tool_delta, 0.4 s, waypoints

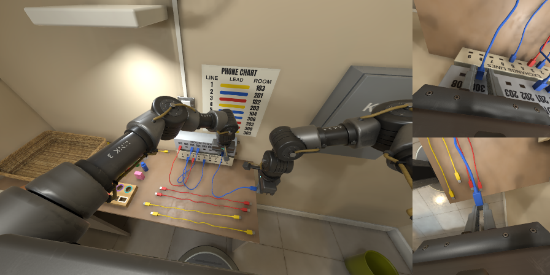R 233 587 260, 0 100 0, 17 0 98, 10. L 91 621 477, 4 98 21, -98 0 17, 25. Base. Camera 1573, 0 71 70, 100 0 0

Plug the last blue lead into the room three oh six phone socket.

R500500500500500500490 L539494422507511480500
